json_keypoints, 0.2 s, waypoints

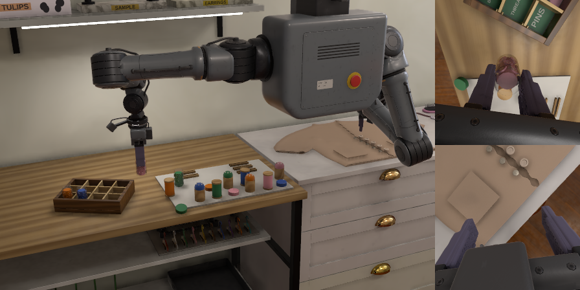R 307 -470 149, 36 -31 -88, -64 -77 0, 94. L 369 458 152, 0 0 -100, 97 -25 0, 35. Camera -1267 833 812, 87 -35 -35, -38 -92 -2
{"right": {"points": [262.8, -433.5, 254.5, 343.2, -426.7, 148.9, 270.0, -514.2, 149.2]}, "left": {"points": [369.0, 457.8, 272.1, 395.7, 450.8, 152.2, 342.8, 464.3, 152.1]}}

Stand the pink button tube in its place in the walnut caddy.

{"right": {"points": [263.0, -433.4, 254.4, 343.4, -426.9, 148.8, 270.1, -514.2, 149.1]}, "left": {"points": [369.6, 511.5, 274.7, 394.6, 505.4, 154.8, 345.5, 517.9, 154.6]}}
